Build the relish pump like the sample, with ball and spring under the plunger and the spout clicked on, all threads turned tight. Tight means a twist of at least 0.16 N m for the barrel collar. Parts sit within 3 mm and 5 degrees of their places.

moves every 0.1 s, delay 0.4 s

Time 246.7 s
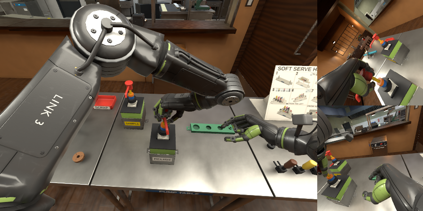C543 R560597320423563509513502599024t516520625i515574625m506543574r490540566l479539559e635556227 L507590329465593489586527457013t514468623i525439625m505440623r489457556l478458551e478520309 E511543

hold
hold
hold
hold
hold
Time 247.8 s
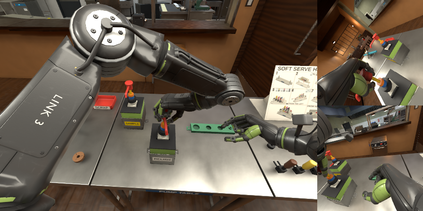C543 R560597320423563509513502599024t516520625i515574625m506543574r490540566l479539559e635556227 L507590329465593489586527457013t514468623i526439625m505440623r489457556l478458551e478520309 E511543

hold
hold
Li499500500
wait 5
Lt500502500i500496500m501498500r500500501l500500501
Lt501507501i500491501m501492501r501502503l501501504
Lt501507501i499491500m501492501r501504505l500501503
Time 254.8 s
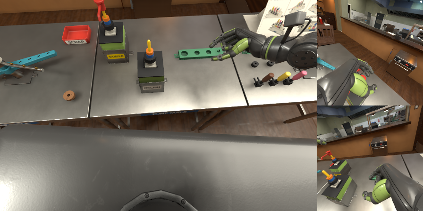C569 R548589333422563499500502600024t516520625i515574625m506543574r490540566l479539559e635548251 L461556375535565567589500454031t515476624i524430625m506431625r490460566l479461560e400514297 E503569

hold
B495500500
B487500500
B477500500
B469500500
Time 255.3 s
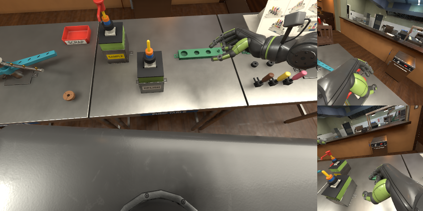C569 R548589333422563499500502600024t516520625i515574625m506543574r490540566l479539559e635548251 L459556375536564568588500453031t515476624i524430625m506431625r490460566l479461560e397516297 E503569

B461500500
B453500500
B446500500
B441500500
B437500500
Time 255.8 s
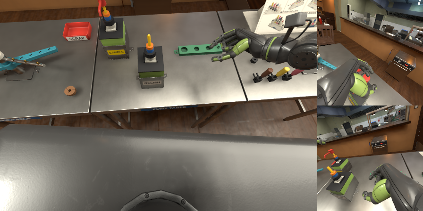C569 R548590332422563499500502600024t516520625i515574625m506543574r490540566l479539559e635548249 L459556374536564568588500453031t515476624i524430625m506431625r490460566l479461560e397515294 E503569

B434500500
B432500500
B431500500
B431500500
B434500500
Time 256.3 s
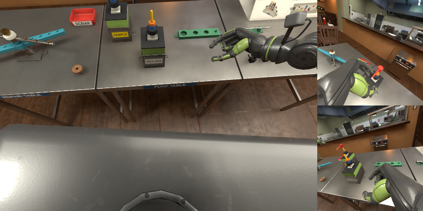C569 R548589332422563499500502600024t516520625i515574625m506543574r490540566l479539559e635548250 L459556375536564568588500453031t515476624i524430625m506431625r490460566l479461560e397516296 E503569

B436500500
B440500500
B445500500
B452500500
B459500500
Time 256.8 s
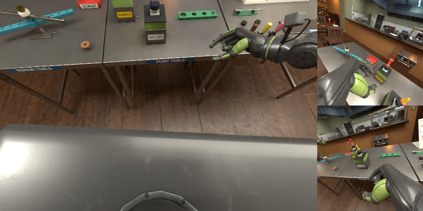C569 R548589333422563499500501600024t516520625i515574625m506543574r490540566l479539559e635548252 L459556376536564568588500453031t515476624i524430625m506431625r490460566l479461560e397516297 E503569

B467500500
B476500500
B484500500
hold
hold
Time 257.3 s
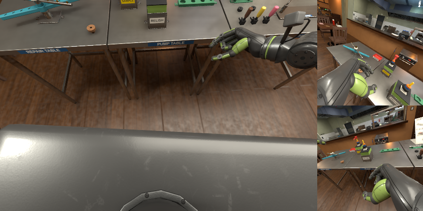C568 R548589333422563499500501600024t516520625i515574625m506543574r490540566l479539559e635549253 L459556376536564568588500453031t515476624i524430625m506431625r490460566l479461560e397516298 E503569

hold
hold
hold
hold
hold
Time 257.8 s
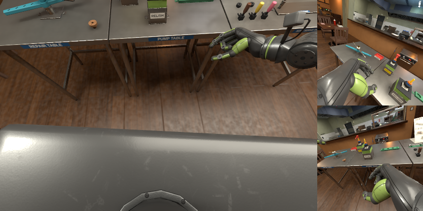C569 R548589333422563499500501600024t516520625i515574625m506543574r490540566l479539559e635549252 L459556376536564568588500453031t515476624i524430625m506431625r490460566l479461560e397516298 E503569

hold
hold
hold
hold
L500501499499501500500
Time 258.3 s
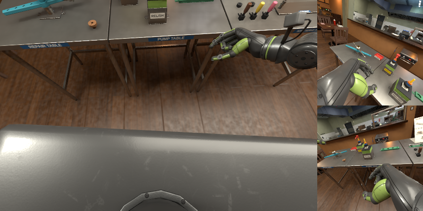C569 R548589333422563499500502600024t516520625i515574625m506543574r490540566l479539559e635548251 L459556375536564568588500453031t515476624i524430625m506431625r490460566l479461560e397516297 E503569

L501504500498501500500
L502507503497502500500e500509505
L503511505496503501500e500513507
L503514506495503501500e501514508
L504516506494504500500e502517509
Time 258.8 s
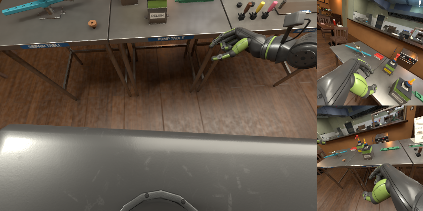C569 R548589333422563499500502600024t516520625i515574625m506543574r490540566l479539559e635548251 L459557375536564568588500453031t515476624i524430625m506431625r490460566l479461560e397516297 E503569

L504519507493504500500e501519509
L504523507492505500500e501521509
L504526507491506500500e501525509
L503530508491506500500e502527509
L501533508490506500500e502529508
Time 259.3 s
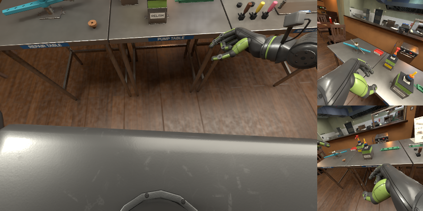C569 R548589333422563499500502600024t516520625i515574625m506543574r490540566l479539559e635548251 L461564378539570560586496448031t515476624i524430625m506431625r490460566l479461560e398522300 E503569

L500536507490506499500e502533507
L498539507490507498500e500536504
L495542506490507498500e501537502
L491545505489506498500e500538499
L488549504489506499500e502540498
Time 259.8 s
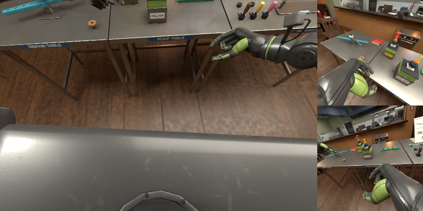C569 R548589333422563499500502600024t516520625i515574625m506543574r490540566l479539559e635548251 L463580382544579542580487441031t515476624i524430625m506431625r490460566l479461560e398536305 E503569

L484552502490506498500e502539495
L480558498490506498500e501542491
L478558495490506498500e501540488
L477560491491507498500e503540487
L476561487492507497500e504540484
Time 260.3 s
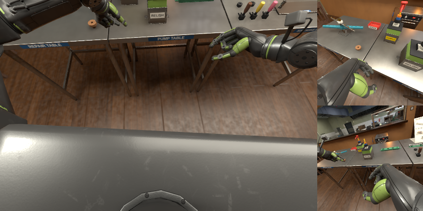C569 R548589333422563499500501600024t516520625i515574625m506543574r490540566l479539559e635548251 L460604385550584519572472436031t515476624i524430625m506431625r490460566l479461560e399556306 E503569

L474564483492507497500e505539481
L471567477493507497500e505538479
L469568470494506498500e504536476
L466567463494505499500e504533474
L465566456493504499500e505530473
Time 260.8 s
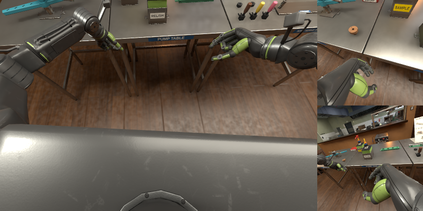C569 R548589333422563499500502600024t516520625i515574625m506543574r490540566l479539559e635548251 L448638381555583497562456435031t515476624i524430625m506431625r490460566l479461560e400578299 E503569

L464565449493503499500e505528472
L464563443493503500500e504525470
L465559438493503501500e503522470
L467553435493503501500e503519470
L468546434493502501500e502516471
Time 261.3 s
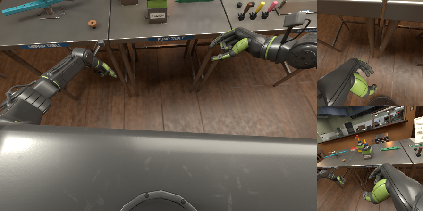C569 R548589333422563499500502600024t516520625i515574625m506543574r490540566l479539559e635548251 L431675363558579479553445435031t515476624i524430625m506431625r490460566l479461560e402597285 E503569

L471541434494502502500e502513472
L474535435494502502500e502510474
R500499499 L477529439494501501500e502508477
L480524444494501501500e502507480
L484518451495501502500e501505482
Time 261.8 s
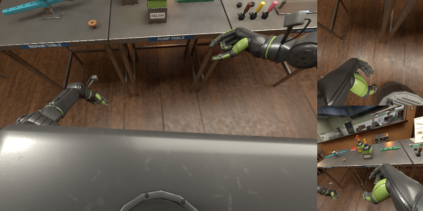C569 R548589333422563499500502600024t516520625i515574625m506543574r490540566l479539559e635548251 L412706328556576466550436441031t515476624i524430625m506431625r490460566l479461560e404608269 E503569

L487513459496501501500e501503485
L490510467497501501500e501502489
L494506477e500502492
L496503487499500501500e500501495
hold
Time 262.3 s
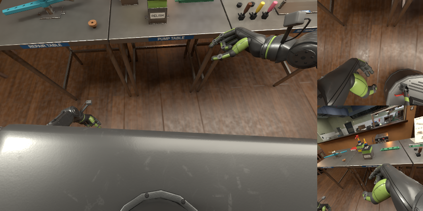C569 R548589333422563499500502600024t516520625i515574625m506543574r490540566l479539559e635548252 L400722296553573456550431447031t515476624i524430625m506431625r490460566l479461560e405613257 E503569

hold
hold
hold
hold
hold
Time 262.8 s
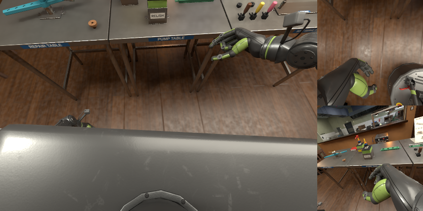C569 R548589333422563499500502600024t516520625i515574625m506543574r490540566l479539559e635549252 L397725285552572454551430449031t515476624i524430625m506431625r490460566l479461560e405614253 E503569

L501499500
hold
L501499500
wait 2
B501500500
B508500500
B521500500
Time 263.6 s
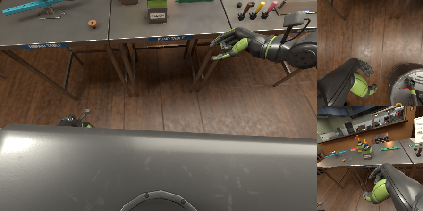C569 R548589333422563499500502600024t516520625i515574625m506543574r490540566l479539559e635548252 L398725285552572454551430449031t515476624i524430625m506431625r490460566l479461560e405614253 E503569

B535500500
B545500500
B548500500
B546500500
B538500500
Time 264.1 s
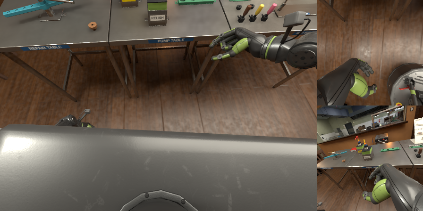C568 R548589334422563500500501600024t516520625i515574625m506543574r490540566l479539559e635549253 L398725287552572454551431449031t515476624i524430625m506431625r490460566l479461560e405614254 E503569

B524500500
B509500500
hold
hold
hold
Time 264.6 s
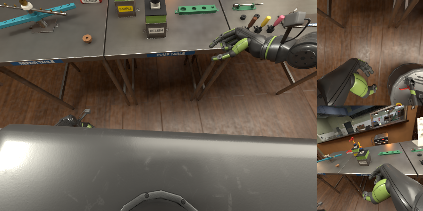C569 R548590332422563499500502600024t516520625i515574625m506543574r490540566l479539559e635548248 L397725284552571453551430450031t515476624i524430625m506431625r490460566l479461560e405613249 E503569

hold
hold
hold
hold
hold
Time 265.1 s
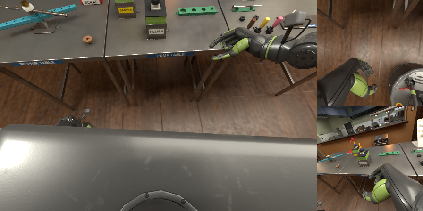C568 R548589333422563499500501600024t516520625i515574625m506543574r490540566l479539559e635549253 L398725286552572454551431449031t515476624i524430625m506431625r490460566l479461560e405614254 E503569

R500499498
R500503499e500504500 L500503500e500504500
R500509500e500510500 L500509500e500510500
R500515500e500516500 L500515500e500516500
R500520499e500520500 L500521500e502520503
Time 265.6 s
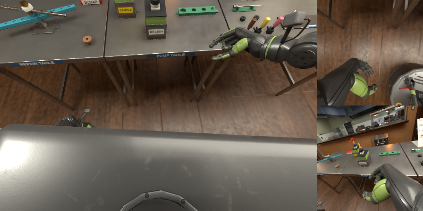C569 R548589333422563499500502600024t516520625i515574625m506543574r490540566l479539559e635548252 L398725285552572454551430449031t515476624i524430625m506431625r490460566l479461560e405614253 E503569

R500526499e500522501 L500526500e506523509
R500524499e500521501 L500524500e504522505
R500521500e500521500 L500521500e502521502
R500518500e500520500 L499519500e499520499
R500519499e500520500 L500520500e500521500
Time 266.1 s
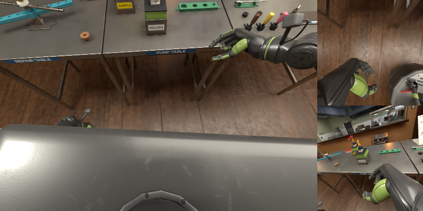C569 R548590333422563499500502600024t516520625i515574625m506543574r490540566l479539559e635547252 L398726285552572453551430449031t515476624i524430625m506431625r490460566l479461560e406613254 E503569

R500519499e500521500 L500520500e500521499
R500519500e500521500 L501519500e499521498
R500519500e500521500 L499519500e499520499
R500520500e500521500 L499521500e500521501
R500521500e500521500 L500521500e500521500
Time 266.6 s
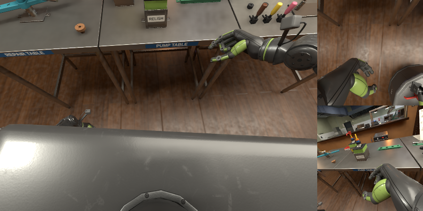C569 R548591333422563499500502600024t516520625i515574625m506543574r490540566l479539559e635548252 L398727285552572453551430449031t515476624i524430625m506431625r490460566l479461560e407613256 E503569

R500519500e500521500 L501519500e498520497
R500514499e500520499 L500514500e494518491
R500508499e500514498 L500508500e493512491
hold
hold
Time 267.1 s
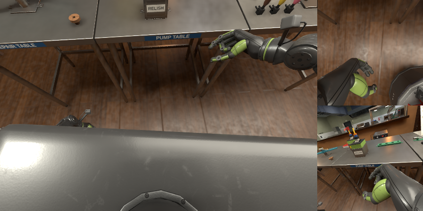C569 R548591333422563499500502600024t516520625i515574625m506543574r490540566l479539559e635548252 L398727285552572454551430449031t515476624i524430625m506431625r490460566l479461560e407613256 E503569

hold
hold
hold
L504500496501501500500t500498500i500501500m500501500
L510500492503502501500t501489498i499505499m500505498r500500498l500500498
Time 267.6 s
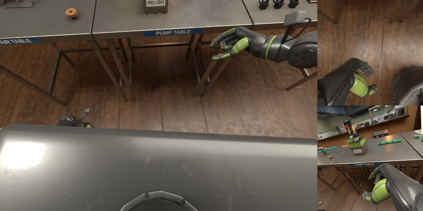C569 R548589333422563499500501600024t516520625i515574625m506543574r490540566l479539559e635549252 L398725285552572454551430449031t515476624i524430625m506431625r490460566l479461560e405613253 E503569

L519499485506503502500t500496500i500502500m500502500r500500499l500500499
L528498480509503502500t501487497i499506499m500506498r500500498l501499498
L534498475510504501500t499500500i500500501m500500501r500500501l501500501
L537498474511505501500t501490497i499506499m500505499r500500499l500500499
L538498473512505502500t500501501i500501500m500500501r500500501l500500501
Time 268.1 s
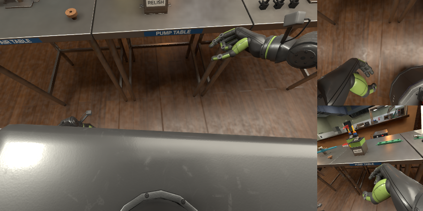C569 R548589333422563499500502600024t516520625i515574625m506543574r490540566l479539559e635549252 L400725283550574455551433446022t516470623i523433625m506433624r490460565l478461559e404613249 E503569

L537497474512505502500t499506502i501499500m500499501l500500501
L537498474511505502500i501497501
L536499475511505502500
R500500501 L536499474511505502500
L535500475511505502500
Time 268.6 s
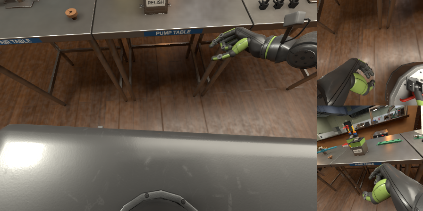C569 R548589333422563499500502600024t516520625i515574625m506543574r490540566l479539559e635549252 L419724270543584467547447429012t516464622i523437625m506437624r490460565l479461559e403611226 E503569

L531506479509504502500
L525514483506503502500
L518520488504501501500
L512522493
L508518497
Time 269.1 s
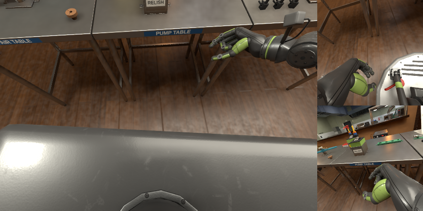C568 R548589333422563499500501600024t516520625i515574625m506543574r490540566l479539559e635549252 L438724257537591481541465416021t515471624i524435626m506435625r490460566l479461560e419610205 E503569

L505513499
L502507500
hold
hold
hold
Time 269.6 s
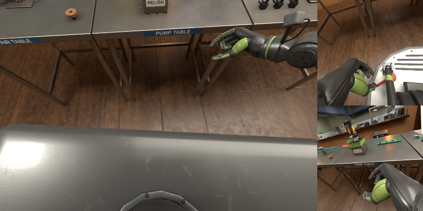C568 R548589333422563499500502600024t516520625i515574625m506543574r490540566l479539559e635549252 L446734252536592485540470414021t515471624i524435626m506435625r490460566l479461560e433615205 E503569

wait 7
R499502501 L499502500
R499507501e500507500 L499508500e499508501
R499513501e500514500 L500513501e499514499
R499513501e500514500 L500513501e499514498
R499506501e500508500 L500506500e500507499
Le500501500
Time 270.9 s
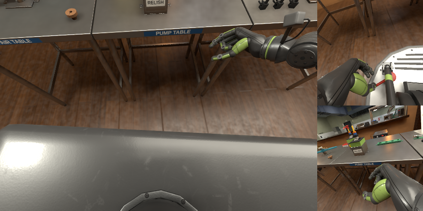C568 R548590333422563499500501600024t516520625i515574625m506543574r490540566l479539559e635549253 L446736252536592484541470414021t515471624i524435626m506435625r490460566l479461560e434616207 E503569

hold
L500500501500501500500
hold
L499500500t501499500i500501500
L500501499501500501500i500502500m500501500
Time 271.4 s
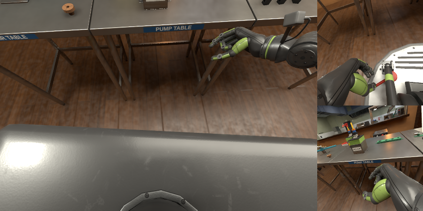C568 R548589333422563499500501600024t516520625i515574625m506543574r490540566l479539559e635549253 L447735252536592484540470414021t515471624i524435626m506435625r490460566l479461560e433616207 E503569

L502502498503500502500
L505504495506501503500
L507506493509502505500
L507508493510502505500
L507509494508502505500
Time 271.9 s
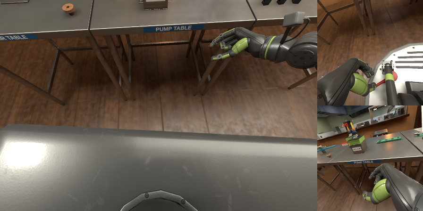C568 R548589333422563499500501600024t516520625i515574625m506543574r490540566l479539559e635549253 L447736252535592485540471413020t515470624i524435626m506435625r490460566l479461560e434616207 E503569

L505509497505501503500
L504509499
L502509501
L502509501
L501506500
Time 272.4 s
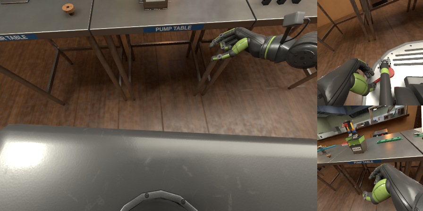C568 R548589333422563499500501600024t516520625i515574625m506543574r490540566l479539559e634549253 L450739249527596498539487409019t515470624i524437625m506436625r490460566l479461560e446618209 E503569

L501504500
hold
hold
hold
hold
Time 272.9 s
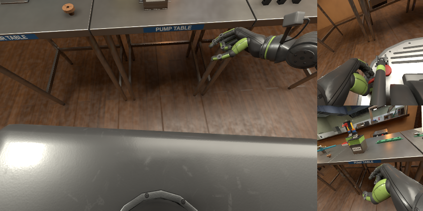C568 R548589333422563499500501600024t516520625i515574625m506543574r490540566l479539559e634549253 L452744248527596499539489408019t515470624i524437625m506436625r490460566l479461560e448622217 E503569

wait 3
Lt500495500i500505500m500505500
hold
Lt500495500i500506500m500505500
Lt500495500i500506500m500505500
Li500506500m500505500
Lt499500500i499501500m500505500
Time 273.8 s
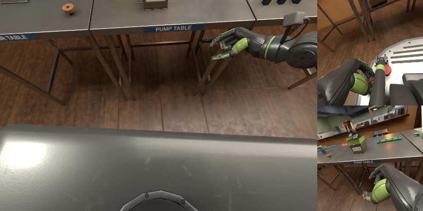C568 R548589333422563499500501600024t516520625i515574625m506543574r490540566l479539559e634549253 L452744248527596499539489409014t515468624i524439626m506438625r490460566l479461560e448622218 E503569

Lt500496499i499503499m500501499
Lt501488496i499506497m500503497r500500498l500500499
Lt502482494i498509497m500505497r500500497l501500497
Lt502481493i498509496m500507496
Lr500500497l501499497
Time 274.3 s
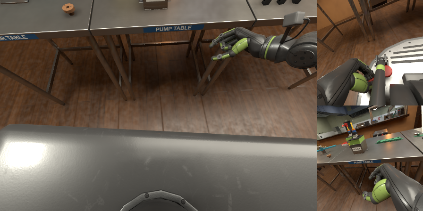C568 R548589333422563499500501600024t516520625i515574625m506543574r490540566l479539559e634549253 L452744248527596499539489409007t515466625i524444626m506445626r490460566l479461560e448622218 E503569

Li498510496m499508496r500500497
Ll500500498
Lr500500497l500500498
hold
L499500500r500499497l500499498
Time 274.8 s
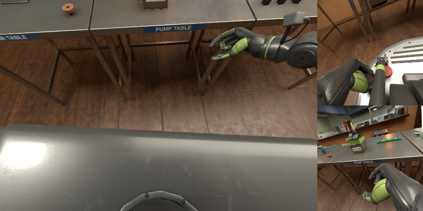C568 R548589333422563499500501600024t516520625i515574625m506543574r490540566l479539559e634549253 L452744248527596499539489409004t515463624i524444625m507444625r490460562l479460556e448622218 E503569

L497500499
L493499498
L489498497r499499499l500499498
L486498496
L483499496
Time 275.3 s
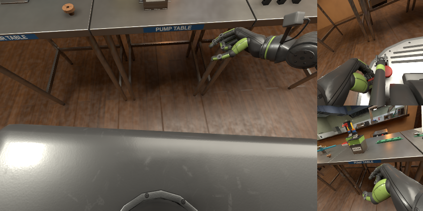C568 R548589333422563499500501600024t516520625i515574625m506543574r490540566l479539559e634549253 L452744248527596499539489409004t515463624i524445626m506444625r490460558l479460553e448622219 E503569

L482499496r500499499
L482499496
L483498496
L487494498
L491491499
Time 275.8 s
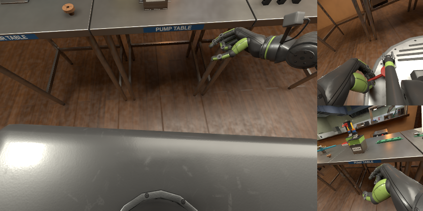C568 R548589333422563499500501600024t516520625i515574625m506543574r490540566l479539559e634549253 L444744246527596499539489409004t515463624i524444626m506444625r490459557l478458551e444622217 E503569

L494491500
L496493501
hold
hold
hold
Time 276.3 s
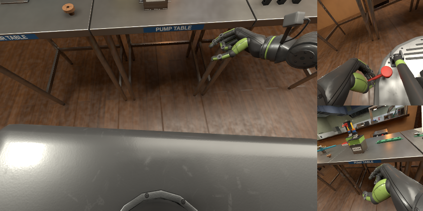C568 R548589333422563499500501600024t516520625i515574625m506543574r490540566l479539559e635549253 L438741245527596499539489409004t515463624i524444626m506444625r490458556l478458551e439620213 E503569

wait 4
R500498501 L500499500
R500495501e500495499 L500495500e496495499
R499489501e500488500 L500489500e496489500
R499482501e500482500 L499483500e499483500
R499478501e500480499 L500477501e500478496
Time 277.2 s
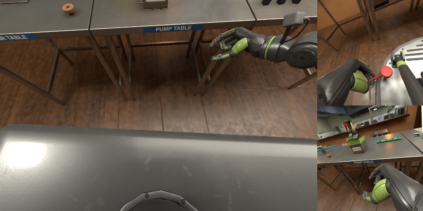C568 R548589333422563499500502600024t516520625i515574625m506543574r490540566l479539559e635549253 L437740245526596499539489409004t515463624i524444626m506444625r490458556l478458551e438619211 E503569

R499475501e500479499 L500474501e499475493
R499475501e500479499 L500475500e499476494
R499478501e500480500 L500478500e500479498
R499480501e500480500 L500479500e500480500
R499480501e500479500 L500479500e500480501
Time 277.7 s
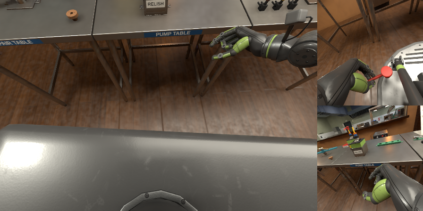C568 R548588333422563499500501600024t516520625i515574625m506543574r490540566l479539559e635550252 L437739245526596499539489409004t515463624i524444626m506444625r490458556l478458551e437619209 E503569

R499479501e500478500 L500479501e500479501
R499479501e500479500 L500480501e500480501
R499481501e500480500 L500481501e500481502
R500480501e500480500 L499480500e500480501
R500479501e500479500 L499479501e500479500
